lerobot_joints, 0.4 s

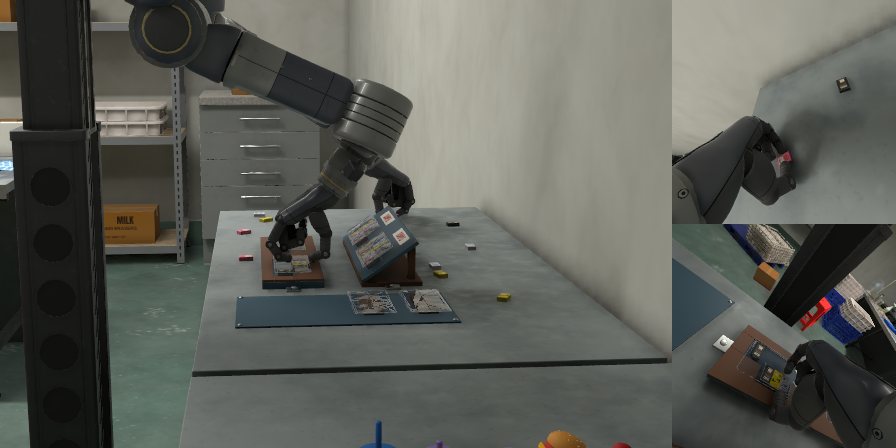R joints 3 65 -100 79 104 -84 -103, 267 38 19, 0 -1 -100, -100 3 0, 16, tips 18 25 107, 18 67 108, 7 45 65, -10 42 57, -21 41 53. L joints 75 82 -124 70 59 -25 53, 500 538 1, 0 0 -100, -88 -47 0, 4, tips 17 -33 107, 18 -60 109, 6 -43 74, -10 -40 66, -22 -39 59. Torso joints 570. Base. Camera 191 -1601 407, 8 98 -19, 100 -8 0
{"right_j1.pos": 2.5, "right_j2.pos": 65.5, "right_j3.pos": -100.0, "right_j4.pos": 79.1, "right_j5.pos": 103.8, "right_j6.pos": -83.7, "right_j7.pos": -103.0, "right_grip.pos": 16, "right_thumb_x.pos": 18.5, "right_thumb_y.pos": 25.1, "right_thumb_z.pos": 107.5, "right_index_x.pos": 18.1, "right_index_y.pos": 66.8, "right_index_z.pos": 108.0, "right_middle_x.pos": 6.6, "right_middle_y.pos": 44.7, "right_middle_z.pos": 64.6, "right_ring_x.pos": -9.8, "right_ring_y.pos": 41.8, "right_ring_z.pos": 57.4, "right_little_x.pos": -21.4, "right_little_y.pos": 40.7, "right_little_z.pos": 52.5, "left_j1.pos": 74.7, "left_j2.pos": 82.2, "left_j3.pos": -123.9, "left_j4.pos": 70.2, "left_j5.pos": 58.5, "left_j6.pos": -25.4, "left_j7.pos": 53.0, "left_grip.pos": 4, "left_thumb_x.pos": 17.3, "left_thumb_y.pos": -32.5, "left_thumb_z.pos": 106.6, "left_index_x.pos": 18.1, "left_index_y.pos": -59.7, "left_index_z.pos": 108.7, "left_middle_x.pos": 6.3, "left_middle_y.pos": -43.4, "left_middle_z.pos": 74.1, "left_ring_x.pos": -9.8, "left_ring_y.pos": -40.5, "left_ring_z.pos": 66.0, "left_little_x.pos": -21.6, "left_little_y.pos": -39.2, "left_little_z.pos": 59.3, "t1.pos": 570.2, "forward.pos": 0.0, "left.pos": 0.0, "turn_left.pos": 0.0}

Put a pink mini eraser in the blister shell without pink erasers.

{"right_j1.pos": 2.6, "right_j2.pos": 65.7, "right_j3.pos": -99.7, "right_j4.pos": 79.5, "right_j5.pos": 104.0, "right_j6.pos": -84.0, "right_j7.pos": -102.6, "right_grip.pos": 18, "right_thumb_x.pos": 17.1, "right_thumb_y.pos": 24.9, "right_thumb_z.pos": 106.2, "right_index_x.pos": 17.0, "right_index_y.pos": 69.1, "right_index_z.pos": 107.7, "right_middle_x.pos": 6.6, "right_middle_y.pos": 43.7, "right_middle_z.pos": 73.3, "right_ring_x.pos": -9.8, "right_ring_y.pos": 40.8, "right_ring_z.pos": 63.6, "right_little_x.pos": -21.4, "right_little_y.pos": 39.7, "right_little_z.pos": 56.5, "left_j1.pos": 74.8, "left_j2.pos": 82.7, "left_j3.pos": -123.8, "left_j4.pos": 70.7, "left_j5.pos": 58.9, "left_j6.pos": -25.6, "left_j7.pos": 52.9, "left_grip.pos": 0, "left_thumb_x.pos": 18.5, "left_thumb_y.pos": -35.8, "left_thumb_z.pos": 105.1, "left_index_x.pos": 19.2, "left_index_y.pos": -55.6, "left_index_z.pos": 106.6, "left_middle_x.pos": 6.4, "left_middle_y.pos": -43.5, "left_middle_z.pos": 69.5, "left_ring_x.pos": -9.8, "left_ring_y.pos": -40.5, "left_ring_z.pos": 61.5, "left_little_x.pos": -20.6, "left_little_y.pos": -39.2, "left_little_z.pos": 56.3, "t1.pos": 569.7, "forward.pos": 0.0, "left.pos": 0.0, "turn_left.pos": 0.0}
